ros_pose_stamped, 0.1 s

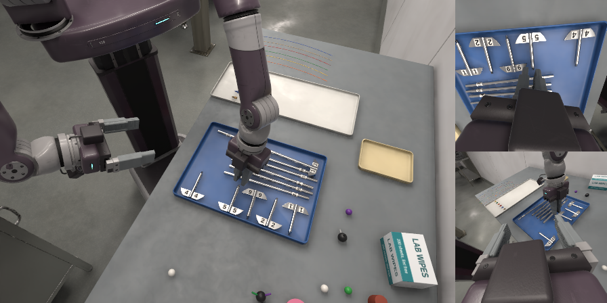R 425 -140 233, 10 93 -34, 99 -10 2, 93. L 559 43 71, 6 -19 -98, -95 -32 1, 13. Base. Camera 829 -187 717, -46 32 -83, 57 82 0
right_pose: {position: {x: 0.4248, y: -0.1396, z: 0.2331}, orientation: {x: -0.606, y: -0.552, z: -0.430, w: 0.379}}
right_gripper: {position: 0.0935}
left_pose: {position: {x: 0.5594, y: 0.0430, z: 0.0711}, orientation: {x: 0.807, y: -0.582, z: 0.080, w: 0.063}}
left_gripper: {position: 0.0131}
base: {forward: 0.0000, left: 0.0000, turn_left: 0.000}

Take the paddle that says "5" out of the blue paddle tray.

left_pose: {position: {x: 0.5676, y: 0.0210, z: 0.0493}, orientation: {x: 0.864, y: -0.489, z: 0.106, w: 0.062}}
